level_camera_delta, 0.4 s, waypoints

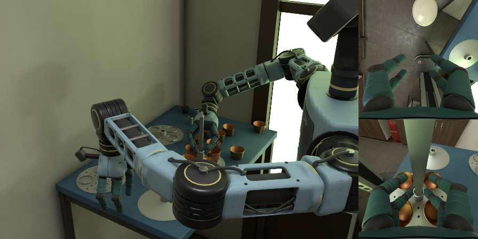R 74 726 1239, -21 57 -79, -97 0 26, 40, tips 19 -28 131, 19 28 131, -19 18 133, -19 -17 132. L -150 623 823, 0 100 0, 19 0 98, 49, tips 19 33 131, 19 -32 131, -19 -32 131, -19 32 131. Base. Camera 825, 0 45 89, 100 0 0

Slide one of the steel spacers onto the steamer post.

R505491513500500500515t500492500i500508500m500515499r500485499 L500500500500500500500t500499500i500500500m500500500r500500500 B500500500
